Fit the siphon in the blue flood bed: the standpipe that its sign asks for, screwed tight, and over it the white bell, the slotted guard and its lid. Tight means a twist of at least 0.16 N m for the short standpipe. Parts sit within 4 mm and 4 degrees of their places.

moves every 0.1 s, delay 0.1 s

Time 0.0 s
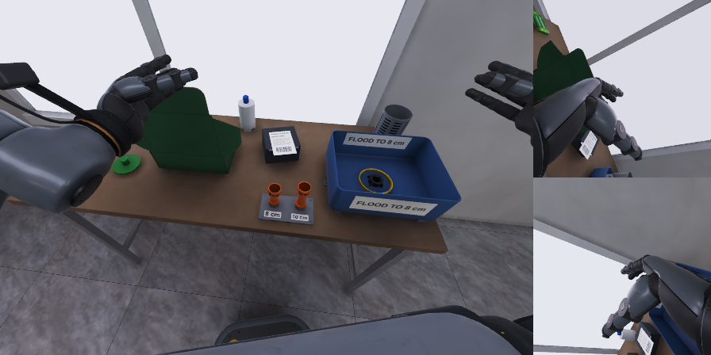C551 R591540333431488571567527569096t517487622i529606624m506607625r482607621e606596213 L466541337578486561557474422096t517513622i529394624m506393625r482393621e383587242

hold
B505500500
B518500500
B531500499
B536500499
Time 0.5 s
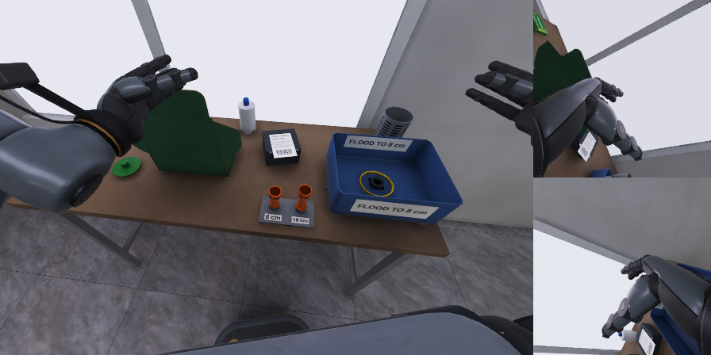C551 R591540333431487571567527569096t517487622i529606624m506607625r482607621e606596211 L466541337578486561557474422096t517513622i529394624m506393625r482393621e383587241

B530500499
B516500500
hold
hold
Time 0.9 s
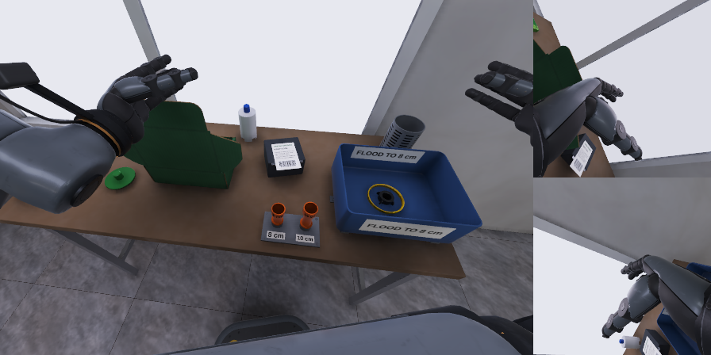C552 R591541333431488571567527569096t517487622i529606623m506607625r482607621e606596212 L466541337578486561557474422096t517513622i529394623m506393625r482393621e383587241

hold
hold
hold
hold
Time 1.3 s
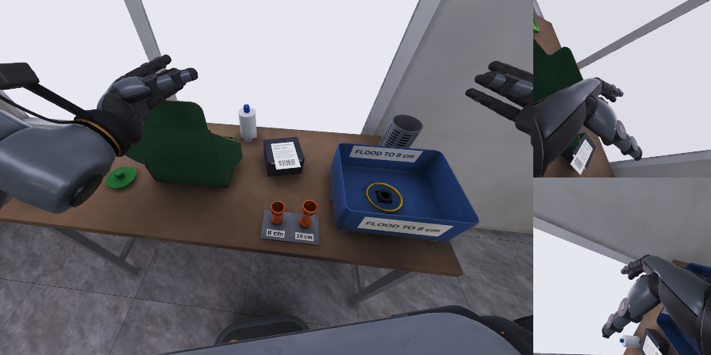C552 R591541333431488571567527569096t517487622i529606623m506607625r482607621e606596212 L466541337578486561557474422096t517513622i529394623m506393625r482393621e383587242

hold
hold
hold
hold
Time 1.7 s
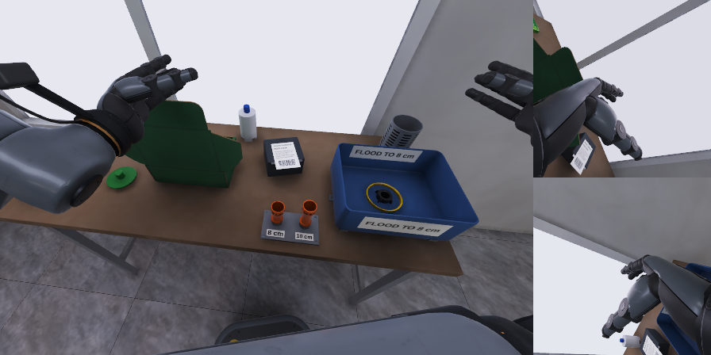C551 R591540333431488571567527569096t517487622i529606623m506607625r482607621e606596213 L466541337578486561557474422096t517513622i529394623m506393625r482393621e383587242

Rr500499500
Rr502482501
Rr504452490
Rr505438462
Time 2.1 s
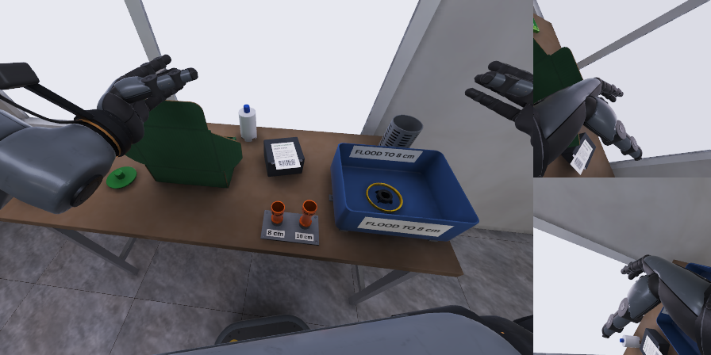C551 R591540333431488571567527569096t517487622i529606623m506607625r485573618e606596213 L466541337578486561557474422096t517513622i529394623m506393625r482393621e383587242

Rr503455450
Rr501481461
Rr500497480
Rr500500492
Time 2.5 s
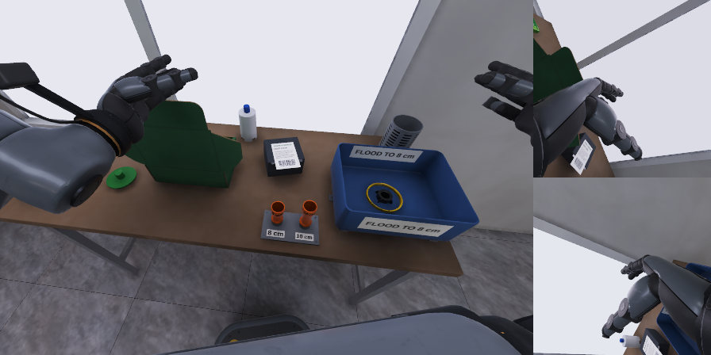C551 R591540333431488571567527569096t517487622i529606623m506607625r487540572e606596213 L466541337578486561557474422096t517513622i529394623m506393625r482393621e383587242

R499500501t500502501i500498501m500498500r500500495
R493504507499500496500t500507502i499493501m500492500
R486508515499500491500t500511502i499489501m500488500
R479512523498501487500t500510501i499488500m500488500
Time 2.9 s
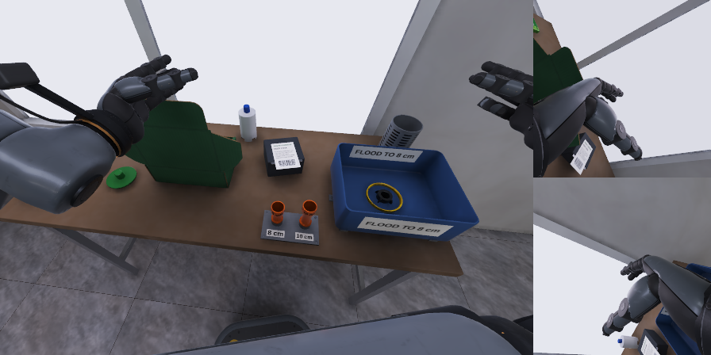C551 R587542336430493571568523569089t517493624i528598625m506600625r487540567e608594215 L466541337578486561557474422096t517513622i529394623m506393625r482393621e383587242

R472515530497501484500t500512500i499489500m500488500
R468517534497499481500t500510500i499488500m500488500
R467519535497499480500t500510500i499494500m500488500
R466520533497498479500t500505500i500495500m500495500
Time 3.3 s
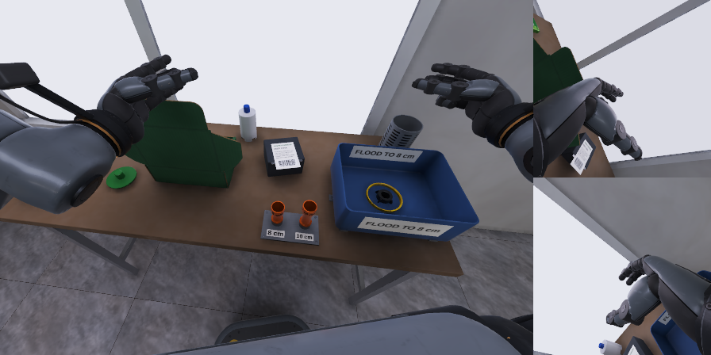C551 R574551351431515571572507569062t517506624i527585625m506585625r487540567e618586228 L466541337578486561557474422096t517513622i529394623m506393625r482393621e383587242

R463521530496497477500t500504500i500496500m500496500
R461523526495496475500t500503500
R459524522495495474500t500503500
R457526516494493473500m500498500
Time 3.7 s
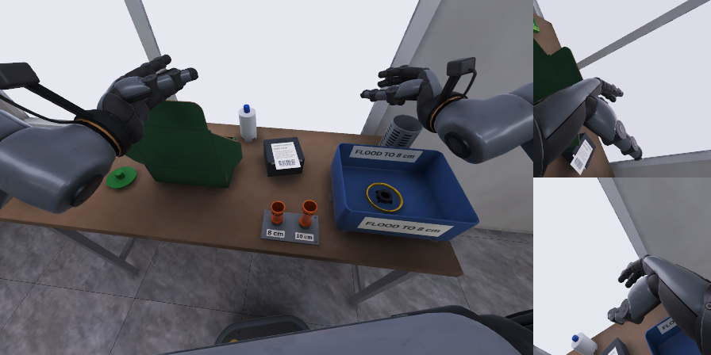C551 R557561362437543565566486574054t517511624i527581625m506581625r487540567e625573248 L466541337578486561557474422096t517513622i529394623m506393625r482393621e383587242

R456527510493491473500t500507499i500496499m500496499r500500498
R458528501493489473500t499500500i500499500m500499500r500499500e495467544
R459528492492488473500t499500500i500501500m500501500r500500501e490484541
R460528483491487474500t500498500r500500501e489497537
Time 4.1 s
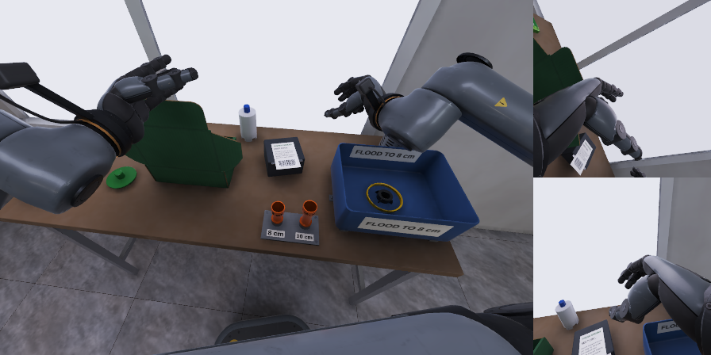C551 R539575363452572550545471585050t517513624i527580625m506579624r487540566e624560268 L466541337578486561557474422096t517513622i529394623m506393625r482393621e383587242

R461527477490486476500e485504536
R464526472490485478500m500501500e483509532
R467524468490485481500
R470523463490487483500
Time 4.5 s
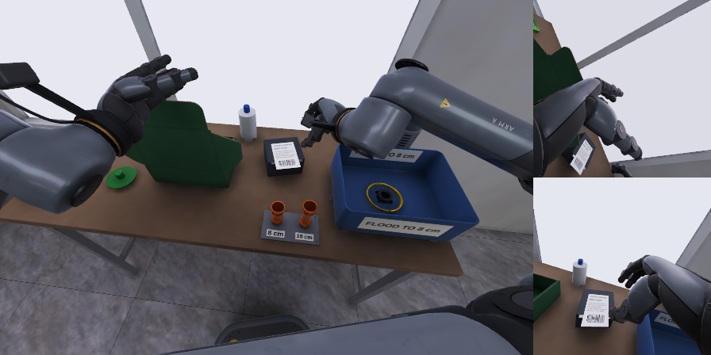C551 R523587351471591530516474595052t517513623i527581625m506581624r487540567e617562282 L466541337578486561557474422096t517513622i529394623m506393625r482393621e383587242

R473521460491488485500
R475520459491488486500
R477519460490488487500
R480518465490489489500
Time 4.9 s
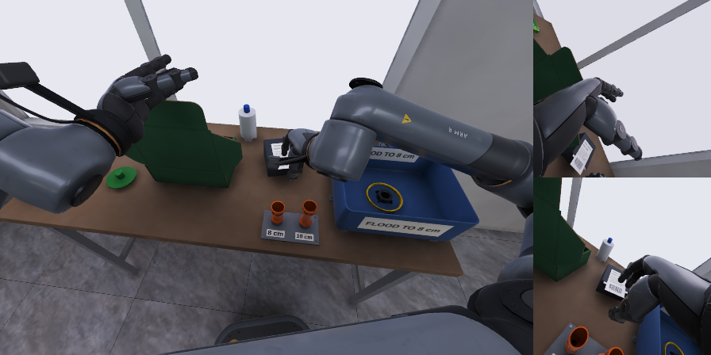C551 R513597333489599513494487599052t517513623i527581625m506581624r487540567e609567293 L466541337578486561557474422096t517513622i529394623m506393625r482393621e383587242

R483517470491491491500
R488516479493493493500
R493515489495494495500
R497510496497497497500
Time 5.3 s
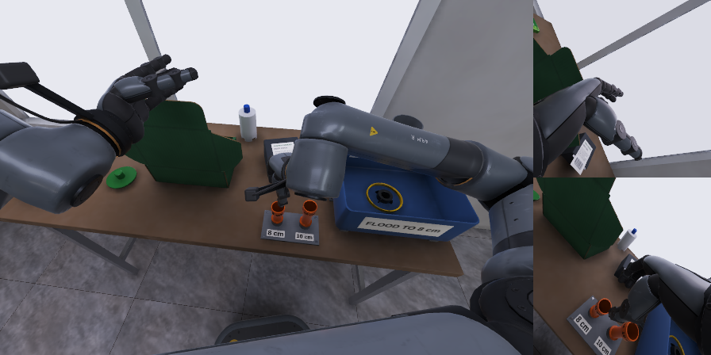C551 R508604323499600501481499598052t517513623i527581625m506581624r487540567e602570298 L466541337578486561557474422096t517513622i529394623m506393625r482393621e383587242

R499504499
R500501499
hold
hold
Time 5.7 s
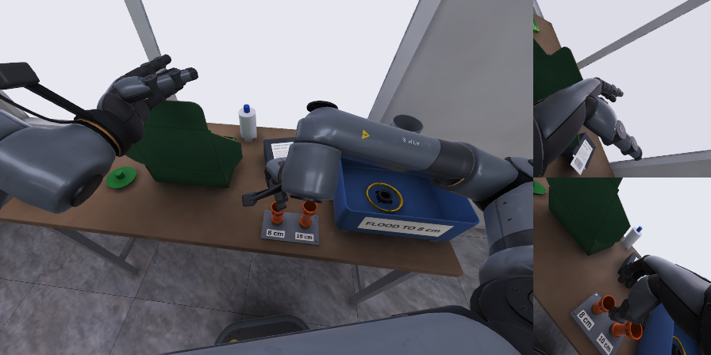C551 R507605322500600500481500598052t517513623i527581625m506581624r487540567e601570299 L466541337578486561557474422096t517513622i529394623m506393625r482393621e383587242

hold
R501509500
R501519500500499500500e504508493
R501523499e505512491
R502523498
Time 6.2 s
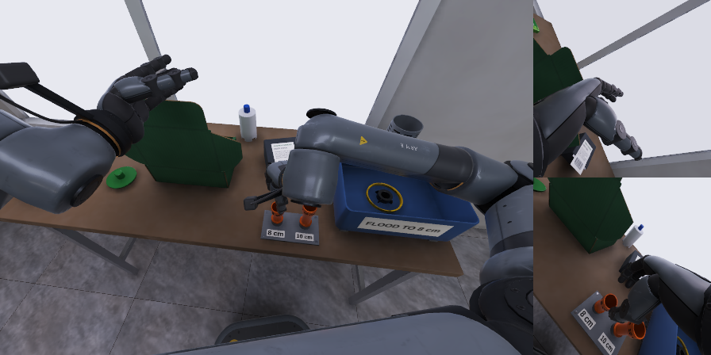C551 R508611322500600500480500598052t517513623i527581625m506581624r487540567e602573296 L466541337578486561557474422096t517513622i529394623m506393625r482393621e383587242

R501521499
R500518500
R500514500
R500511500
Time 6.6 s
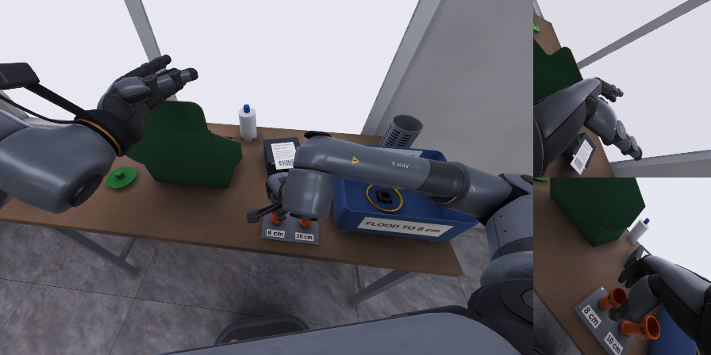C551 R508620322501600500480500598052t517513623i527581625m506581624r487540567e603576294 L466541337578486561557474422096t517513622i529394623m506393625r482393621e383587242

R500506500
hold
hold
R500500500
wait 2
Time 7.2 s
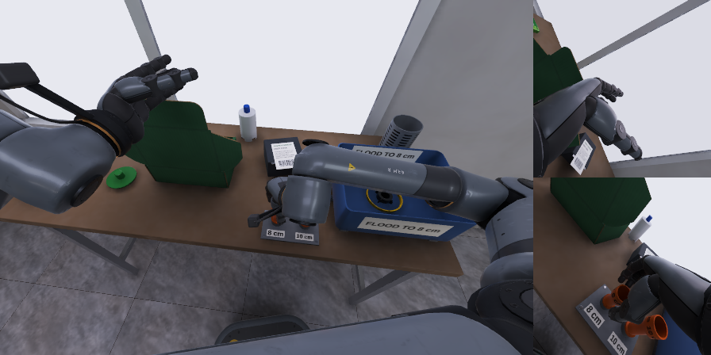C551 R508622322500600500480500598052t517513623i527581625m506581624r487540567e603577294 L466541337578486561557474422096t517513622i529394623m506393625r482393621e383587242

Rt500505500i500495500m500495500
hold
Rt500505500i500495500m500495500
Rt500504500i500495500m500495500
Rt500504500i500495500m500495500
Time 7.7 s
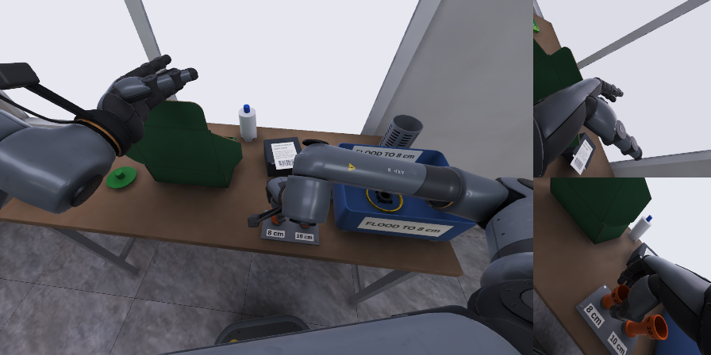C551 R508622322500600500480500598041t517518623i526575625m506575624r487540567e603577294 L466541337578486561557474422096t517513622i529394623m506393625r482393621e383587242

Ri500495500m500495500
Rt500504500i500495500m500495500
Rt500504500i500495500m500495500
Rt500504500i500495500m500495500
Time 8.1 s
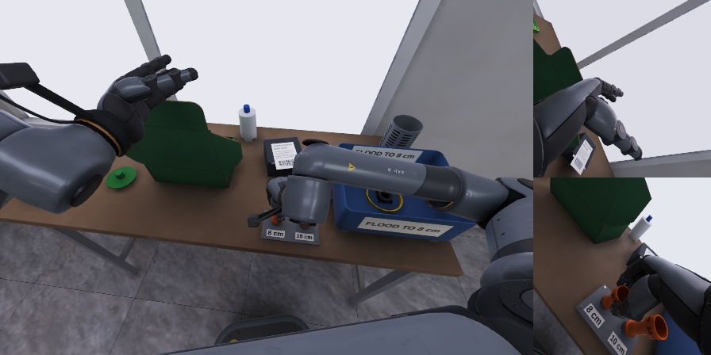C551 R508622322500600500480500598031t517521624i526569625m506570625r487540567e603577294 L466541337578486561557474422096t517513622i529394623m506393625r482393621e383587242

Rt500499500i500495500m500501500
Rt500504499i500499499m500498499
Rt501512498i500497499m500495498r500500497
Rt501514497i500497499m500494498
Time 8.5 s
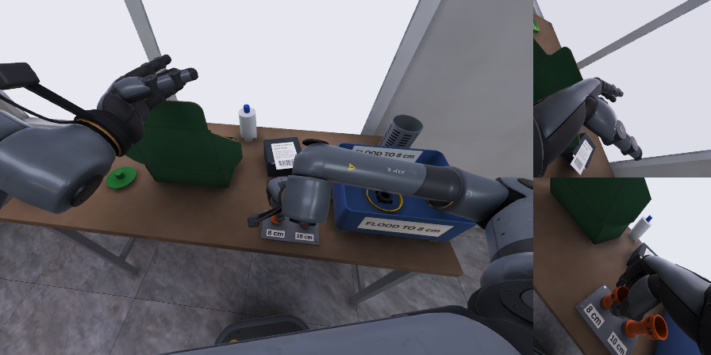C551 R508622322500600500480500598030t517522623i525568624m506569624r487540566e603577294 L466541337578486561557474422096t517513622i529394623m506393625r482393621e383587242

Ri500495499r500500497
R500494500i500494499m500493498r500500497
R500484500r500500497
R500471500r500500497
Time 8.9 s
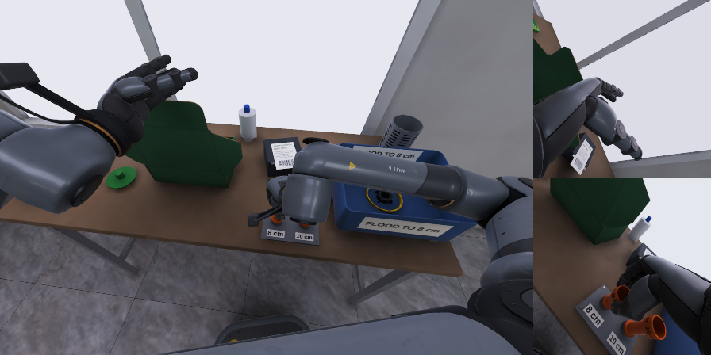C551 R508619322500600500480500598029t517523623i525568625m506569625r487540562e603575294 L466541337578486561557474422096t517513622i529394623m506393625r482393621e383587242

R500460500
R504454501500501500500r500500497e499484508
R510453502499503500500t501513498i500494499e502482505
R520456504499505500500t501515497i499493498m500492497r500501498e511479497
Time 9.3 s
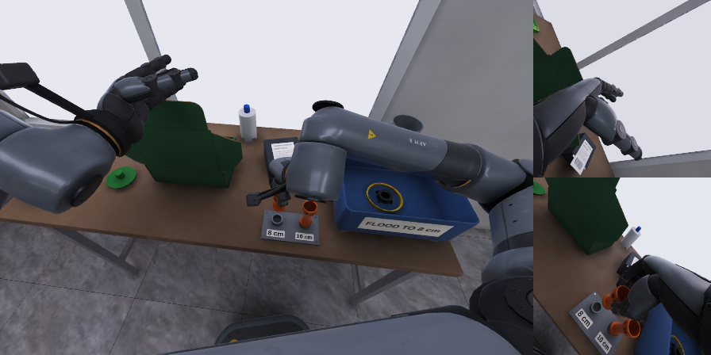C551 R510600322500600500482500598029t517523623i525567625m506569625r487540559e603568298 L466541337578486561557474422096t517513622i529394623m506393625r482393621e383587242

R531463507500507500500t501516496i499492498m500491497r500501498e520477486
R540473509500509499500t501517496e529477475
R546482509500510499500r500501499e533476464
R549488510500511500500r500502499e532473455
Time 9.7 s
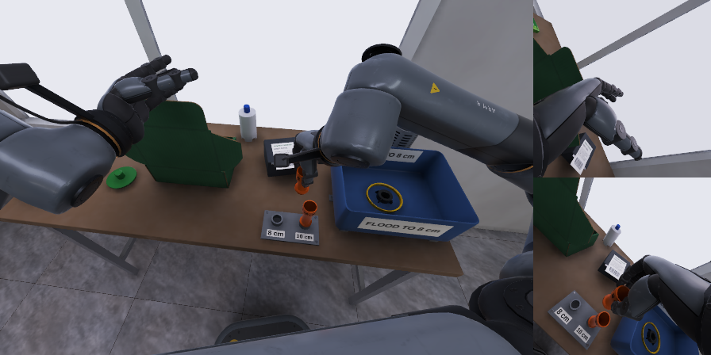C551 R526587326500600500494500600028t517523623i525567625m506569624r487542557e615558287 L466541337578486561557474422096t517513622i529394623m506393625r482393621e383587242

R550492510500511500500e529468450
R548493510500511500500e522463448
R543493509500510500500e514472455
R540493509500509499500e509502469
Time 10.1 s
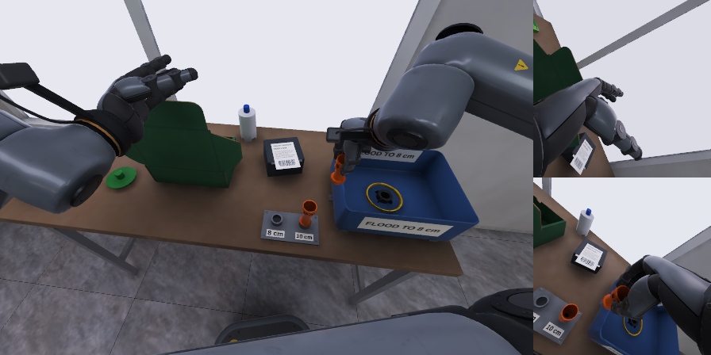C551 R547583330499600500510500599028t517523623i525567625m506569624r486543556e625544265 L466541337578486561557474422096t517513622i529394623m506393625r482393621e383587242

R544493510500510499500
R549493511500511500500
R551494510500512499500
R551497510500512499500
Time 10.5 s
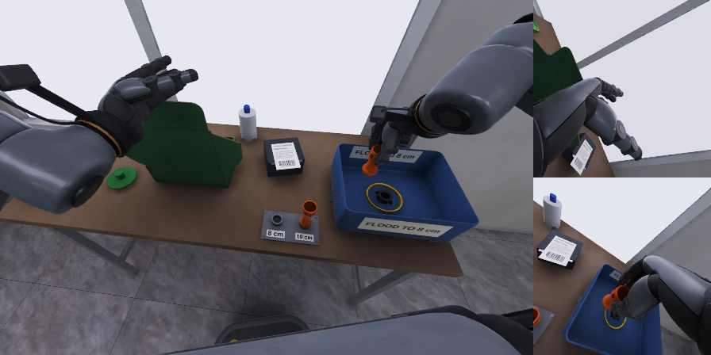C551 R567580334500600500526500597028t517523623i525567625m506569624r486543556e627555254 L466542337578486561557474422096t517513622i529394623m506393625r482393621e383587242

R548507510500512499500
R543519510500512499500
R530533507500511500500
R517542503500508500500
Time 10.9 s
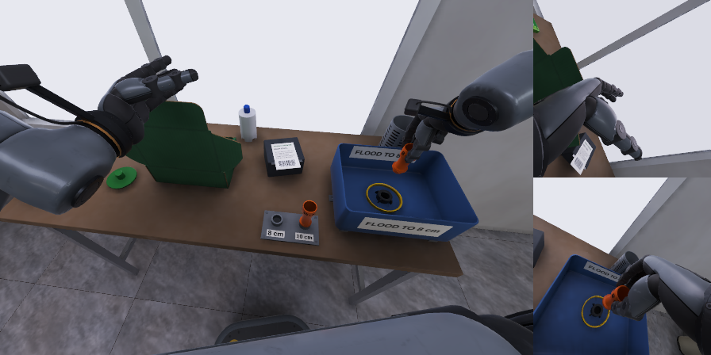C551 R586591338499600500543501590028t517523623i525567625m506569624r486543556e627563246 L466542337578486561557474422096t517513622i529394623m506393625r482393621e383587242

R507542501500505499500e499514490
R501536500500504499500
R499528500500503500500
R499520500
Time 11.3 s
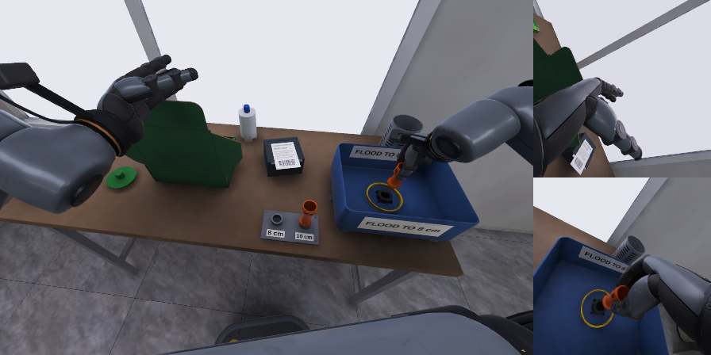C551 R587604338500600499548500588028t517523623i525567625m506569624r486543556e627567244 L466541337578486561557474422096t517513622i529394623m506393625r482393621e383587242

R500511499501501500500
R500504500
hold
R500500500
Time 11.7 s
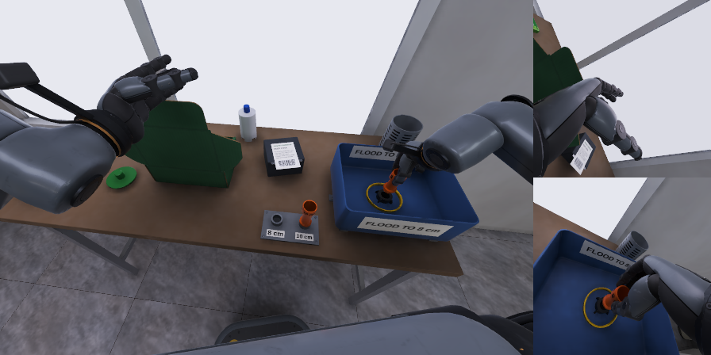C551 R587607339500600500548500588028t517523623i525567625m506569624r486543556e627568243 L466541337578486561557474422096t517513622i529394623m506393625r482393621e383587242

hold
hold
R501505500
R503511500
R503513500
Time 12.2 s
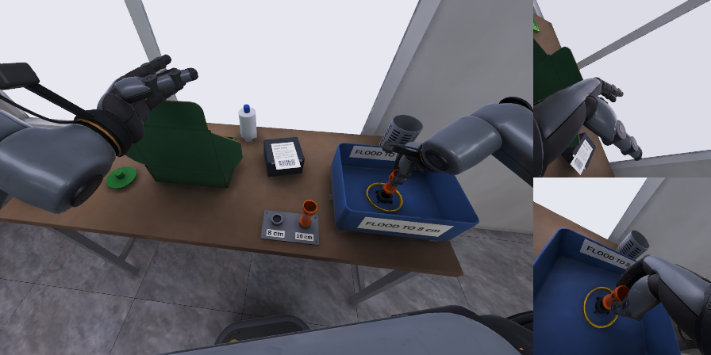C551 R588609339500600500548500588028t517523623i525567625m506569624r486543556e627568243 L466541337578486561557474422096t517513622i529394623m506393625r482393621e383587242

R501512500
R500510500
R500508500
R500504500
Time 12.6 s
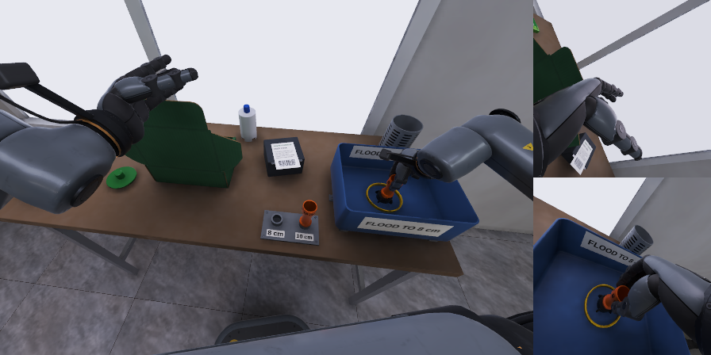C551 R588614339500600500548500587028t517524623i525567625m506569625r486543556e627569242 L466541337578486561557474422096t517513622i529394623m506393625r482393621e383587242

hold
hold
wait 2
R500502500499522500500e497507522
R500502500499545501500e495505545
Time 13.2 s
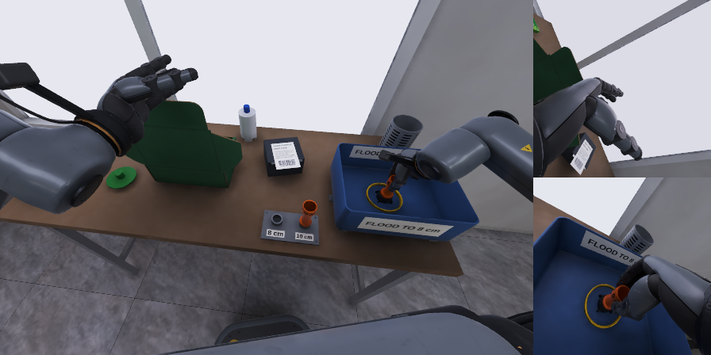C551 R588614339500600500559500581028t517524623i525568625m506569625r486543556e626570246 L466541337578486561557474422096t517513622i529394623m506393625r482393621e383587243

R499502501500553500500e494491557
R500501500500553499500e492486556
R501501499500547499500t504515497m500489497e489489547
R499502499499541500500e490477541
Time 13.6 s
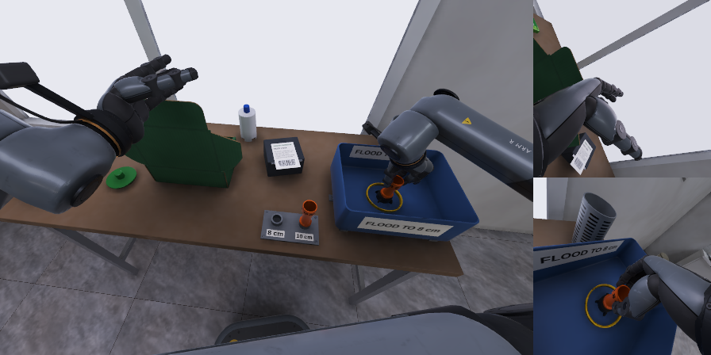C551 R589614339500600501598500518028t516524623i525568625m506570625r486543556e623566267 L466541337578486561557474422096t517513622i529394623m506393625r482393621e383587242

R499502499499538500500e491463537
R500501499500539500500e489461533
R500501499500541500500e488471528
R500501499499533500500e491484519
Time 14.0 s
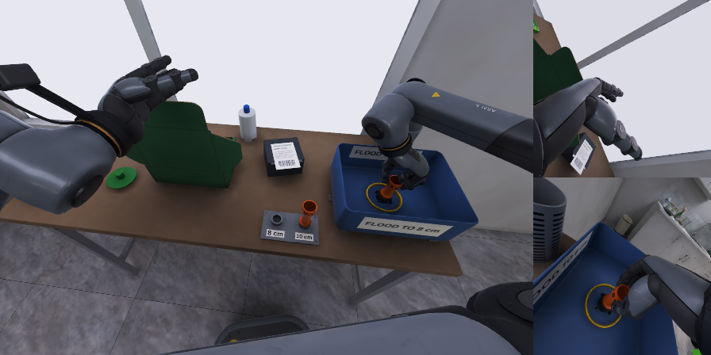C551 R589614339500600501592500460028t518525623i525568625m506569625r486543556e618551282 L466541337578486561557474422096t517513622i529394623m506393625r482393621e383587242

R500501499499516500500
hold
R499501499500501500500
hold
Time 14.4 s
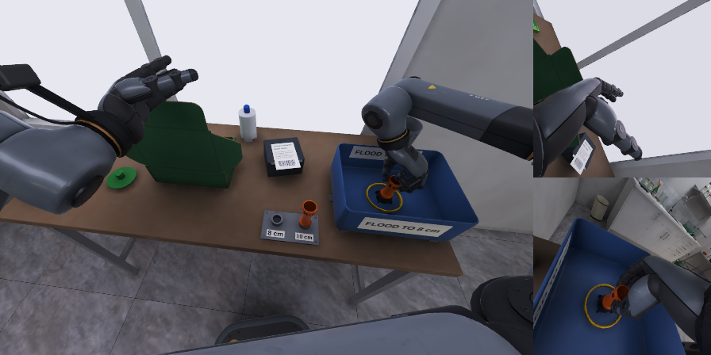C551 R589615339500600500585500447028t518524624i525568625m506569625r486543556e617550284 L466541337578486561557474422096t517513622i529394623m506393625r482393621e383587242

hold
R500501499500522501500e495495508 Le500500501
R501502499500545501500e492494512 Le500501501
R500502500500553500500e493494511 Le501501501
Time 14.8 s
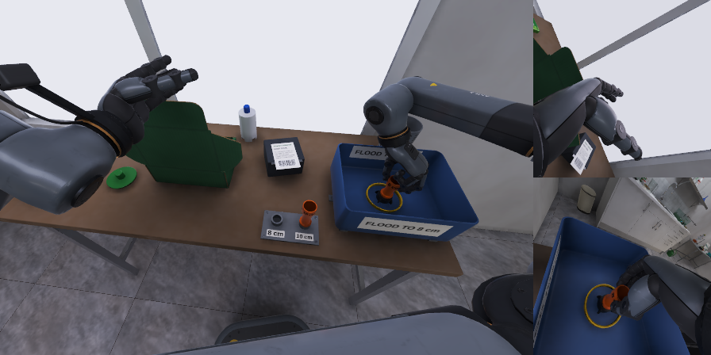C551 R589614339500600500563501423028t518524624i525568625m506569625r486543556e616548287 L466541337578486561557474422096t517513622i529394623m506393625r482393621e383587242

R500502500500554500500t500516496i499491497m500491497e496494505
R500502500500554500500
R500502499500554500500
R499502499500554500500
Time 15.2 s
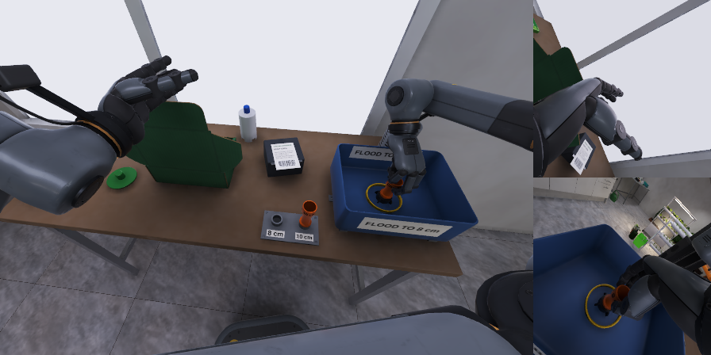C551 R589615339500600500478500402028t517524624i525567624m506569625r486543556e616548286 L466542337578486561557474422096t517513622i529394623m506393625r482393621e383588242

R499502500500554500500
R499502500500554500500
R499502500501554500500
R499502500501554501500
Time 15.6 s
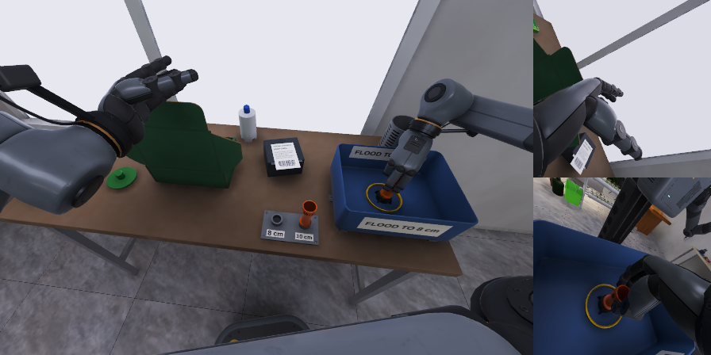C551 R589615338501600500420501440028t517524623i525567624m506568625r486543556e621545276 L466542337578486561557474422096t517513622i529394623m506393625r482393621e383588242

R499502500501554501500
R499502501500554500500
R499502501500555500500
R499502501501555501500
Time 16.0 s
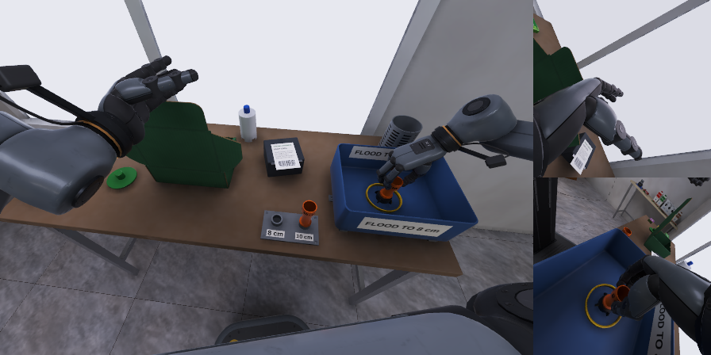C551 R589615339501600500401501517028t517523623i525567624m506568624r486543556e624532260 L466542337578486561557474422096t517513622i529394623m506393625r482393621e383588242

R500502501501551501500
R500502501500532500500
hold
R501502501
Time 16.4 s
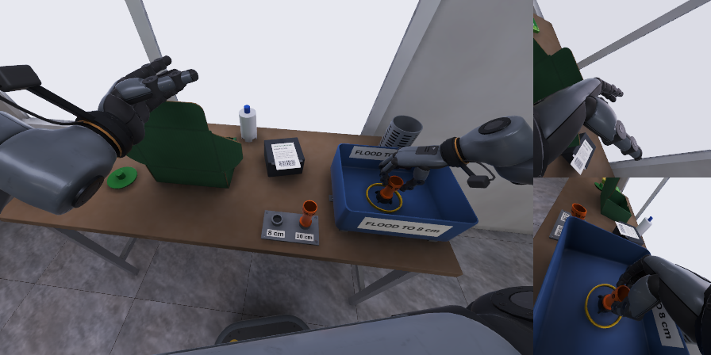C551 R589615339501600500421501561028t516523623i525567624m506568624r486543556e622522253 L466542337578486561557474422096t517513622i529394623m506393625r482393621e384588242

hold
Rt501513497i500494499m500494498
Rt500504499i500498499m500498499
R501501501t500499500i500501500m500501500
Rt500499500i500501500m500501500
R501500500500497500500t500498500i500502500m500502500
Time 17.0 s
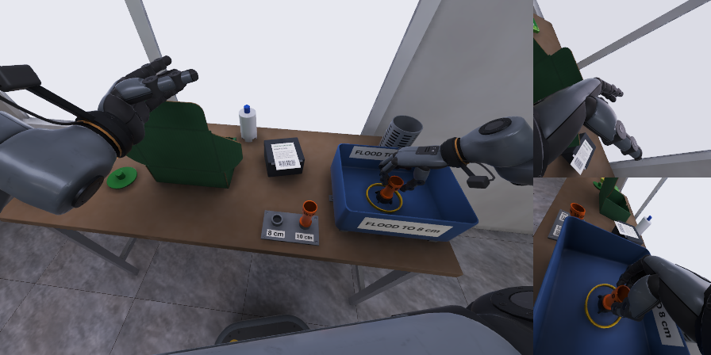C551 R589615339500600500420500560032t517521623i526569624m506570624r486543556e622522253 L466542337578486561557474422096t517513622i529394623m506393625r482393621e383588242

R500501500500478500500t500498500i500502500m500502500
R500502500500457500500t500495500i501506500m500506500r500499502
R501502501500448501500t500495500i501508500m500507500r500499505
R501501501500446501500r500499505
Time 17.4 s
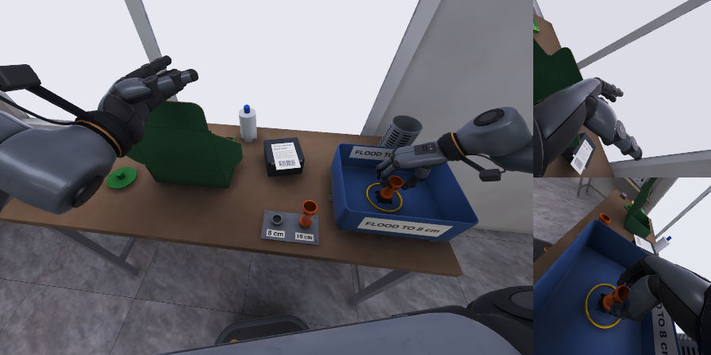C551 R589616338499600501400499503043t516517623i526576624m506576625r487542559e624533260 L466542337578486561557474422096t517513622i529394623m506393625r482393621e383588242

R500499500500446500500r500499505e496535538
R500499500499446499500r500499505
R500498501499446499500i500500501r500499504
R501499501499446499500r500499504
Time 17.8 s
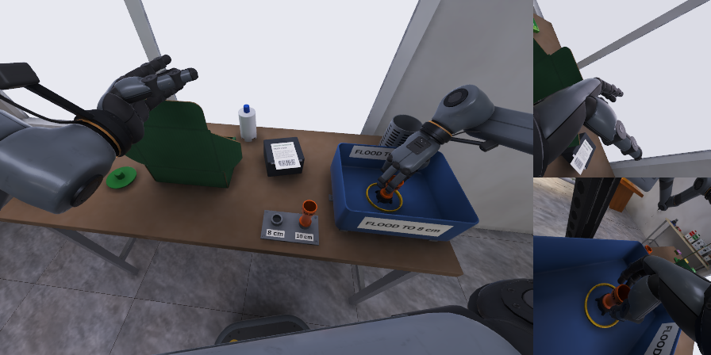C551 R589615338500600500423500437046t516516623i526578624m506578625r487541565e621546276 L466541337578486561557474422096t517513622i529394623m506393625r482393621e383587242

R501499501500446500500r500499502
R500499500500446500500
R500499500499446499500
R500499501499446499500
